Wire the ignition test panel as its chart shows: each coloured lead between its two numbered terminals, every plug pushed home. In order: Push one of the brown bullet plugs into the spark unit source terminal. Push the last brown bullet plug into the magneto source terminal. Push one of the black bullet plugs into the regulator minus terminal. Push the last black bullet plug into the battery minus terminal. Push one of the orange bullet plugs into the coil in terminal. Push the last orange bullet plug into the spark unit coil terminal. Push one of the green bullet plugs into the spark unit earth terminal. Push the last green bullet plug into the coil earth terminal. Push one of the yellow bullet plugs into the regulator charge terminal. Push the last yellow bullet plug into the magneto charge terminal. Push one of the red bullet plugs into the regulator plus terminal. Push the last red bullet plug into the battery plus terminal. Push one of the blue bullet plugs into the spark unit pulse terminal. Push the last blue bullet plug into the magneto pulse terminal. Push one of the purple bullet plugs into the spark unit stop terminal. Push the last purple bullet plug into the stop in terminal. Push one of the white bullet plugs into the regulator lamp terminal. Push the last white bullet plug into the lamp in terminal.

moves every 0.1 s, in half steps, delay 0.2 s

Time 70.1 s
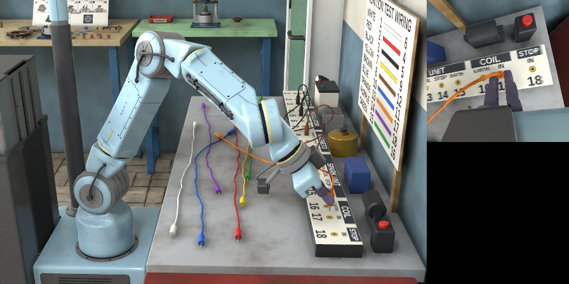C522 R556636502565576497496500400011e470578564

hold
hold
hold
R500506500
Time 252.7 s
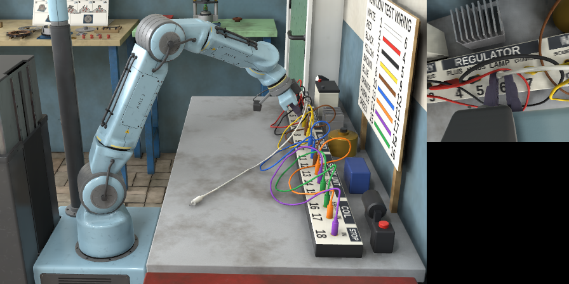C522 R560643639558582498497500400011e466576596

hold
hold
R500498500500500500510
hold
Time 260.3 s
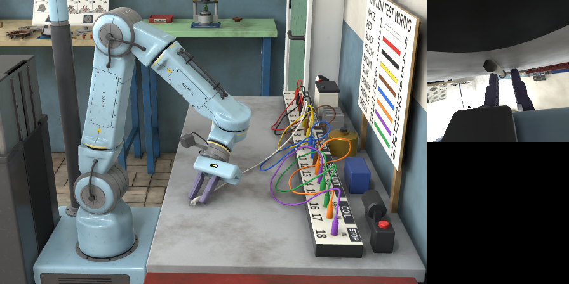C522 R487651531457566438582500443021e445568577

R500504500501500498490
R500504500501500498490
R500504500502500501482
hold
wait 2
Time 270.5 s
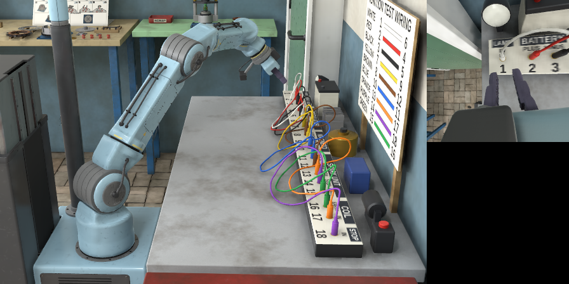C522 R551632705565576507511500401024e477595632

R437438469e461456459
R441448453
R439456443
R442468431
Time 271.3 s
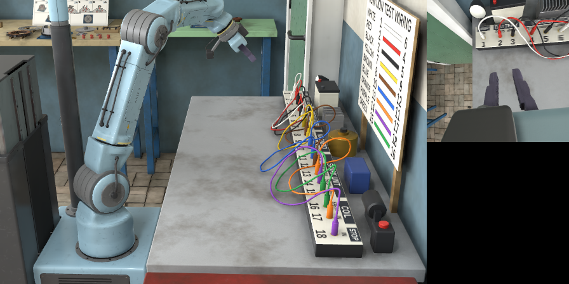C522 R525611684565575507511500401024e455575610

R450480428
R455482436
R464486445
R473488461
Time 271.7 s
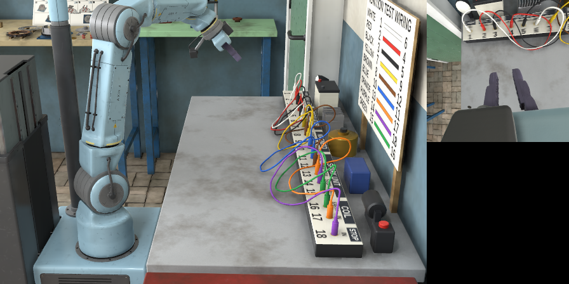C522 R514606668565575507511500401024e440568596

R484494478
R493498492
hold
hold
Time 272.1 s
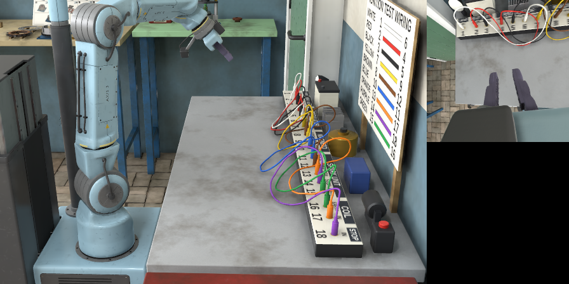C522 R508604661565576507511500401024e430567589

R500500500
hold
hold
hold
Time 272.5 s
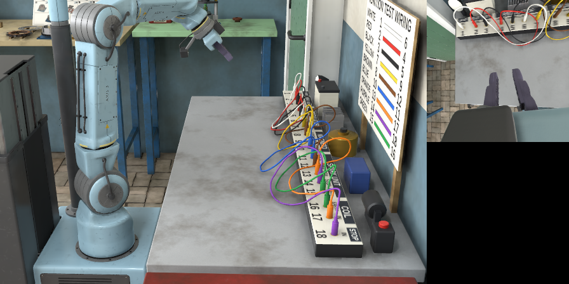C522 R509604661565576507511500401024e430567589

hold
hold
hold
hold
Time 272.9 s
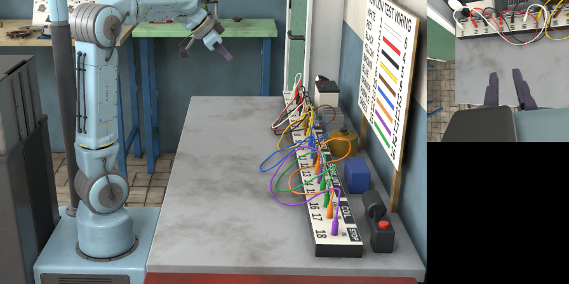C522 R509604661565576507511500401024e430567589

done
